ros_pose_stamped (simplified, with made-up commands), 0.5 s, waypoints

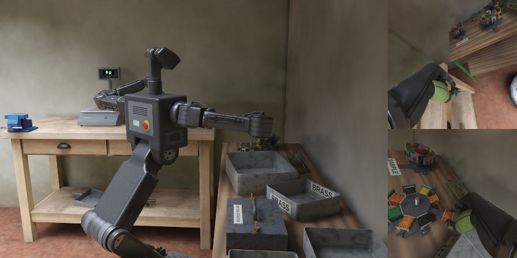R 469 -300 83, 7 19 -98, 97 -22 2, 9, tips 15 31 124, 15 63 125, 7 45 63, -10 43 56, -22 41 51. L 334 310 222, 1 0 -100, -87 50 -1, 0, tips 15 -36 124, 16 -58 125, 6 -43 75, -10 -40 66, -21 -39 59. Base. Camera -909 -1302 562, 65 73 -21, 74 -67 -2
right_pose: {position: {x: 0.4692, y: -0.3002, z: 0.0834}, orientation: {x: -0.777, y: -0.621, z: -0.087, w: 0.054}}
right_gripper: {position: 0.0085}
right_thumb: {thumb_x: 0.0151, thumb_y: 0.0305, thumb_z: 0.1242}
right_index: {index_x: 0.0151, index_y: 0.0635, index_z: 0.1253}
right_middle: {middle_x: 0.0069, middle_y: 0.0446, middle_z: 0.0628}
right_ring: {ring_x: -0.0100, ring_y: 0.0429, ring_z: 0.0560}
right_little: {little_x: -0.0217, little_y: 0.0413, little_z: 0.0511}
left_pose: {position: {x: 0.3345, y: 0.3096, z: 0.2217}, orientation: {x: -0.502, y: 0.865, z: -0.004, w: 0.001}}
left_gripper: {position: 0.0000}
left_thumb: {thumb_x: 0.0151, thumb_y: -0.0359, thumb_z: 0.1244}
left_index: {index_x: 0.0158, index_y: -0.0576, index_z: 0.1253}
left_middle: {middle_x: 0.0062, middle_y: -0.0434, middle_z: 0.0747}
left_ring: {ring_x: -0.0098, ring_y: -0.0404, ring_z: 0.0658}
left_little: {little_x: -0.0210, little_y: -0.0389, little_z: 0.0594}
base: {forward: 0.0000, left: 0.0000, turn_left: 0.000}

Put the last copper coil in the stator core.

right_pose: {position: {x: 0.4728, y: -0.2925, z: 0.0800}, orientation: {x: -0.768, y: -0.630, z: -0.096, w: 0.064}}
right_gripper: {position: 0.0000}
right_thumb: {thumb_x: 0.0171, thumb_y: 0.0509, thumb_z: 0.1168}
right_index: {index_x: 0.0183, index_y: 0.0428, index_z: 0.1180}
right_middle: {middle_x: 0.0069, middle_y: 0.0446, middle_z: 0.0627}
right_ring: {ring_x: -0.0101, ring_y: 0.0431, ring_z: 0.0558}
right_little: {little_x: -0.0210, little_y: 0.0404, little_z: 0.0518}
left_pose: {position: {x: 0.3347, y: 0.3097, z: 0.2216}, orientation: {x: -0.500, y: 0.866, z: -0.003, w: 0.002}}
left_thumb: {thumb_x: 0.0149, thumb_y: -0.0359, thumb_z: 0.1244}
left_index: {index_x: 0.0155, index_y: -0.0585, index_z: 0.1260}
left_middle: {middle_x: 0.0057, middle_y: -0.0439, middle_z: 0.0744}
left_ring: {ring_x: -0.0099, ring_y: -0.0399, ring_z: 0.0659}
left_little: {little_x: -0.0213, little_y: -0.0389, little_z: 0.0593}
base: {forward: 0.0000, left: -0.0001, turn_left: 0.000}
